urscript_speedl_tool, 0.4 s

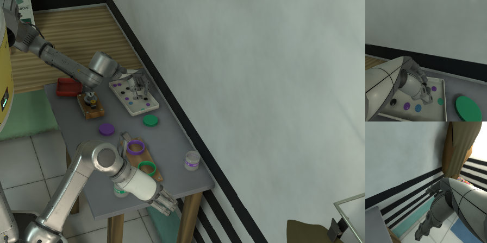R 60 1147 942, 30 87 40, 80 0 -60, 104, tips 9 -10 133, 25 112 135, 7 113 135, -11 113 131. L -1 1323 1577, 48 83 -29, -52 0 -86, 6, tips 17 -34 122, 19 -67 124, 7 -47 80, -11 -43 71. Camera 2162, 8 67 74, 99 -12 0

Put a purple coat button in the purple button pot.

speedl(in_tool([0.000, 0.000, 0.000, 0.00, 0.00, 0.00]), a=5) # right
rq_move(0) # right
set_thumb([0.000, 0.000, 0.000]) # right
set_index([0.000, 0.000, 0.000]) # right
set_middle([0.000, 0.000, 0.000]) # right
set_ring([0.000, 0.000, 0.000]) # right
speedl(in_tool([-0.001, -0.002, -0.001, 0.01, 0.01, 0.00]), a=5) # left
rq_move(239) # left
set_thumb([0.000, 0.000, 0.000]) # left
set_index([0.000, 0.000, 0.000]) # left
set_middle([0.000, 0.000, 0.000]) # left
set_ring([0.000, 0.000, 0.000]) # left
